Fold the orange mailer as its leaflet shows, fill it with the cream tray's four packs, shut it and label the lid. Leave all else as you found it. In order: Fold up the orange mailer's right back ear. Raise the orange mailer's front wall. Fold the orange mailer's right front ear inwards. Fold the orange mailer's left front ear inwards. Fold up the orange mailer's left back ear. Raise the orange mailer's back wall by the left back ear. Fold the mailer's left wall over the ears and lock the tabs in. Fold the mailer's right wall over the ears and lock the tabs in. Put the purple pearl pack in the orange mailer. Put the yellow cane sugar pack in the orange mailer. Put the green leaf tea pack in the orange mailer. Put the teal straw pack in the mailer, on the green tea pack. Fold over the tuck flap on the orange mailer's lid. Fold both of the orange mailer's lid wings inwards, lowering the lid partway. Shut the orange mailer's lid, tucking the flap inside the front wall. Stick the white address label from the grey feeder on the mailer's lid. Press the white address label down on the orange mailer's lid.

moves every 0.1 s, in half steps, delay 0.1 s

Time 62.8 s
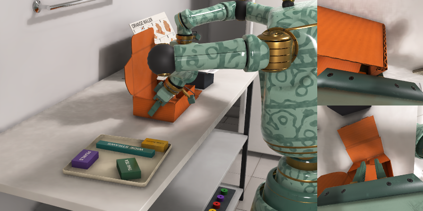C520 R525631705500600500587501451026e587567742 L490651641445581521464500407010e502580566

R500522520502560501495 L475498432
R496526520500562500500 L475500432
R496526520500562500496 L477502438500500500508
R497526518502560501500 L486514461
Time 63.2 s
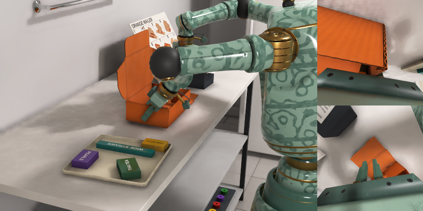C520 R526634710499600502558502418016e589566743 L484651627445581521464500407010e504578550

R497526518502560501496 L496526485
R496528520500562500500 L499526497
R494528519500562500500
R495528517503560499500
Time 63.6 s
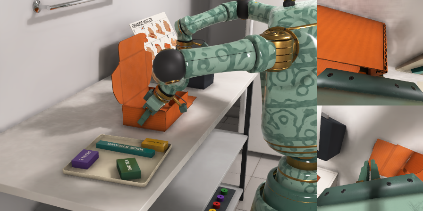C520 R525640715500600503515503401006e589567742 L483652622446582520464500407010e505579545

R495530517503558499494
R494548513502550501500
R494568508499538502500e486526492
R495566502500522500500e487526490
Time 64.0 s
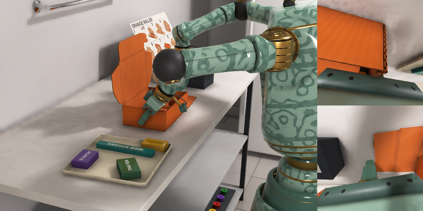C520 R525648718502600505473505404000e587569741 L483652622447582520464500407010e505578545

R496548498
R498526499
hold
hold
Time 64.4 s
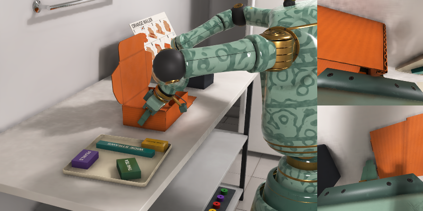C520 R524658718502600505463506407000e585574740 L483652622447582520464500407010e505578545

R496502494
R495500487
R493498482
R494500484
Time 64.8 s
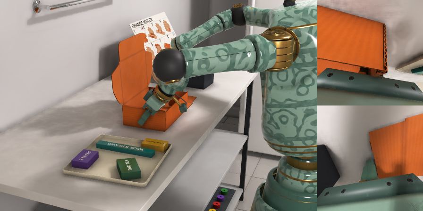C520 R524658717502600505463506407000e584574739 L483652622447582520464500407010e505578545

R495502491
R495506491
hold
hold
